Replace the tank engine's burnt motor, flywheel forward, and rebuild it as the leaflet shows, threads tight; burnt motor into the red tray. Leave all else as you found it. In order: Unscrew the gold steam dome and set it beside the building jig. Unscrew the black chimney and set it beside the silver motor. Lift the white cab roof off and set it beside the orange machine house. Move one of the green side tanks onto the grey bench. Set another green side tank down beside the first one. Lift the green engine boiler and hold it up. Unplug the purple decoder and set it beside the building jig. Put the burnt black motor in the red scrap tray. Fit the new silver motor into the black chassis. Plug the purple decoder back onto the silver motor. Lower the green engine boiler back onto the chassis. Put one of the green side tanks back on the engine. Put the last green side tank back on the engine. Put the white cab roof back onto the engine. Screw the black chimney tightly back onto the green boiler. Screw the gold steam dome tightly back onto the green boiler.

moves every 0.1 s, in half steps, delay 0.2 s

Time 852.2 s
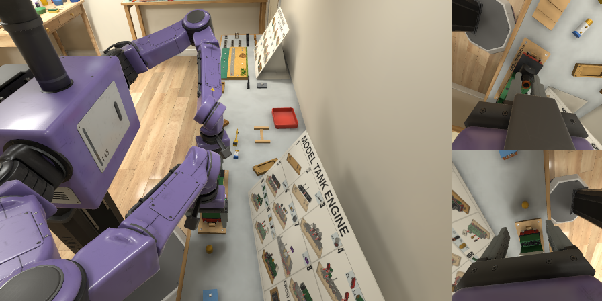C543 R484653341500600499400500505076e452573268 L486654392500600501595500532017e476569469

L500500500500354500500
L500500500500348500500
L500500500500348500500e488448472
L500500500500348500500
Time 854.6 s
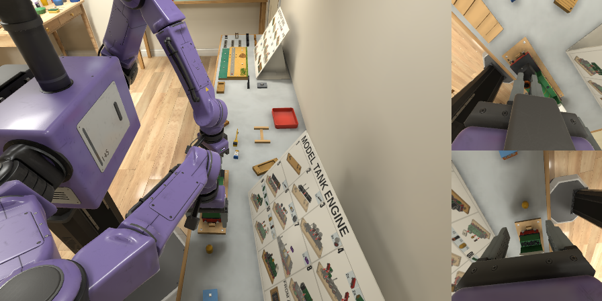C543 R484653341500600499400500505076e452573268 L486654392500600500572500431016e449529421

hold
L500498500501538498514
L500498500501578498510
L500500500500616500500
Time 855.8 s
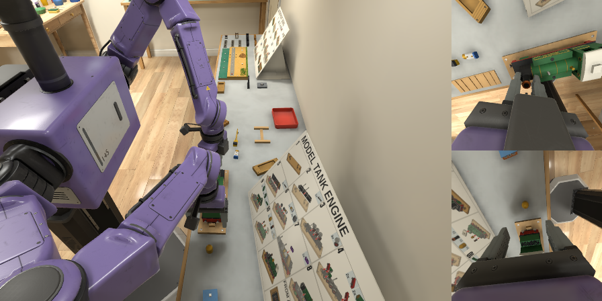C543 R484653341500600500400500505076e452573267 L486654392500600500442500419026e460534438

L500500500500652500500
L500500500498650499500
L500500500498650499500e529556558
L500500500498652499500
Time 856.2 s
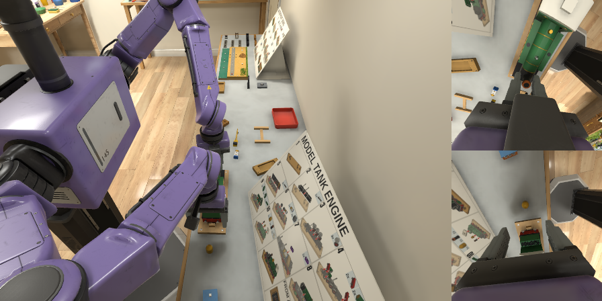C543 R484653341500600500400500505076e452573267 L486654392499600500400499495026e467542450

L500500500500652500500
L500500500500652500500e522556542
L500500500500652500500
L500500500498652499500
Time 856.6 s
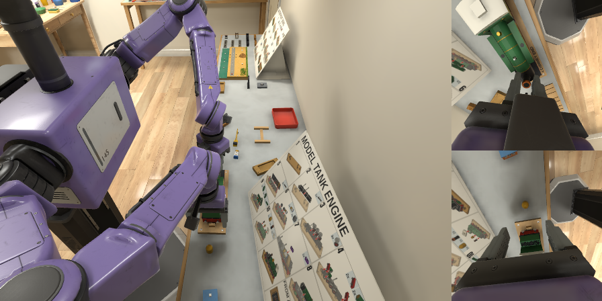C543 R484653341500600500400500505076e452573267 L486654392500600500433500575026e472551459

L500502500498652499500e513554530
L499502502498652499500
L500500500500652500500e510554527
L500500500500652500500
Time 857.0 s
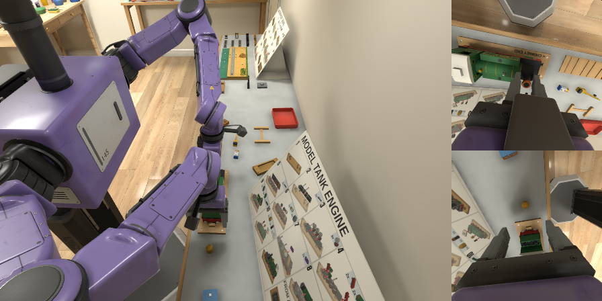C543 R484653341500600500400500505076e452573268 L486654392500600500528500596026e475562467

L500500500500644500500
L500500500500602500500
hold
L498500499
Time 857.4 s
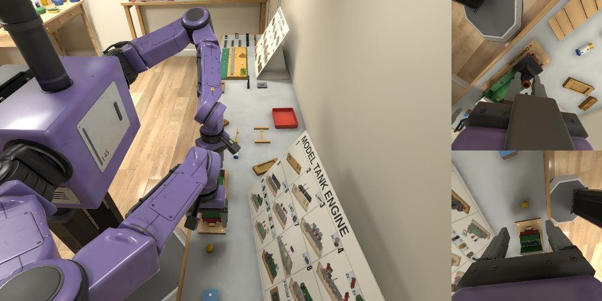C543 R484653341500600500400500505076e452573268 L487654392500600500587500549026e476568469

hold
hold
L499500502500464500474e499498502
L500500500500424500500
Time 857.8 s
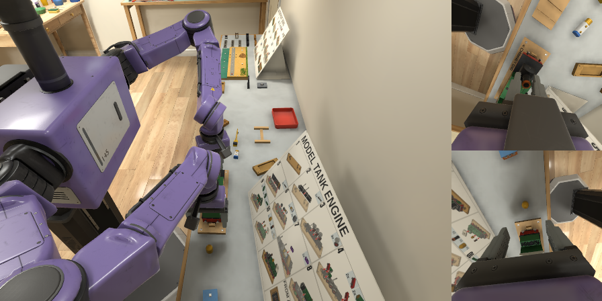C543 R484653341500600500400500505076e452573268 L487654392500600500596500528026e476570470

L500500500500384500500
L500500500500362500500e494458483
L500500500500352500500
L500500500500348500500
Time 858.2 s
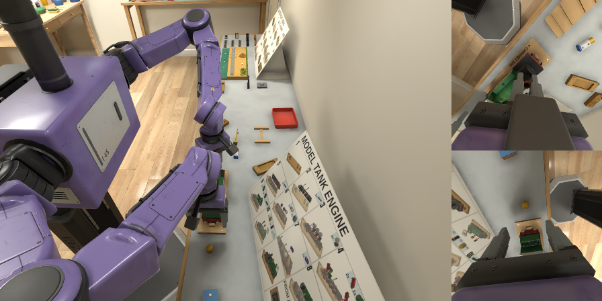C543 R484653341500600499400500505076e452573268 L486654392500600500581500559016e476567469

L500500500500348500500e488450472
L500500500502348501500
L500500500502348501500e485450466
L500500500502348501500
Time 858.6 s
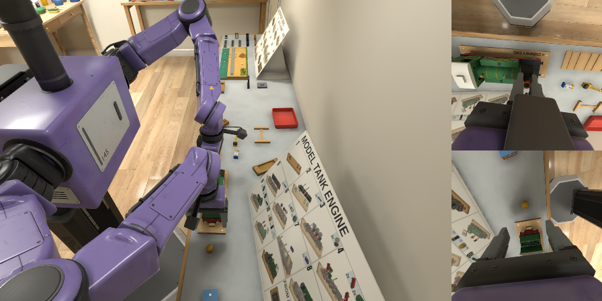C543 R484653341500600499400500505076e452573268 L486654391500600500506500600016e474559465

L500500500502348501500e481446457
L500500500502348501500
L500500500502348501500e474446448
L500500500502348501500
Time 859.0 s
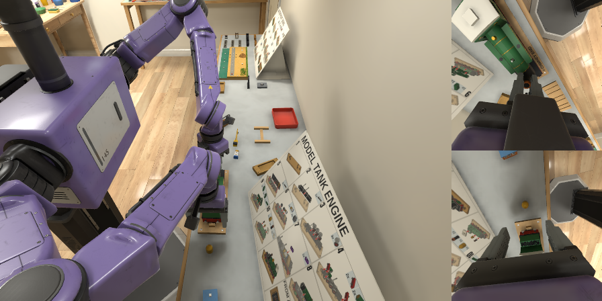C543 R484653341500600499400500505076e452573268 L486654391500600499426500567016e471550459

L500500500502348501500
L500500500502348501500e464450434
L500498500502348501500
L500498500503348499500
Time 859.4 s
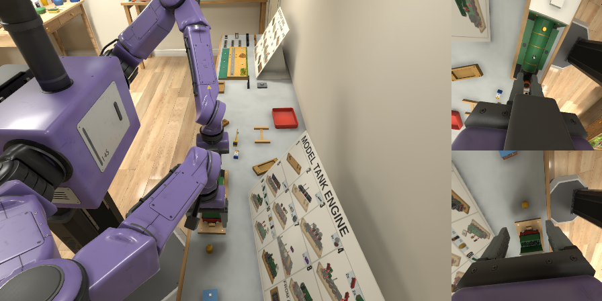C543 R484653341500600499400500505076e452573268 L486654392500600500401500484016e466541449

L500498500501348498500e457464430
L500498500501348498500
L500498500501348498500
L500498500500348500500
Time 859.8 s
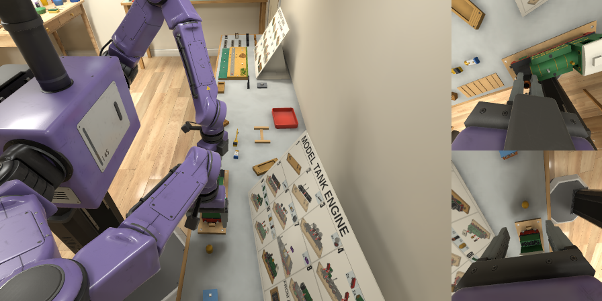C543 R484653341500600499400500505076e452573268 L486654392500600500451500413016e460533437

L501498498500348500500
L503498499500358500500
L503498499501400498500
L503498499501446498500
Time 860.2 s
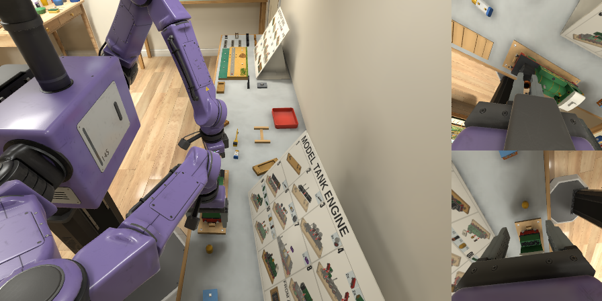C543 R484653341500600499400500505076e452573268 L486654392500600500538500408016e452530426

hold
L501498498500496500500
hold
hold
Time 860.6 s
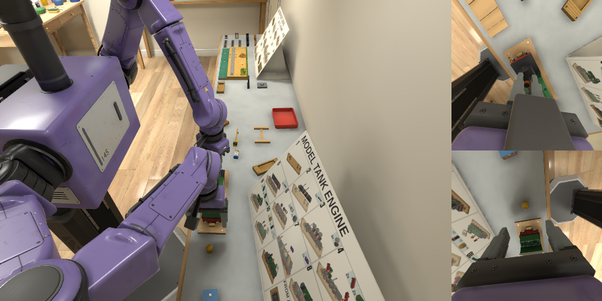C543 R483653341500600499400500505076e452573268 L486654392500600500575500434016e449529420

L500498500500540500515e513502521
L500498500500580500510
L500500500500618500500
L499502502500636500500
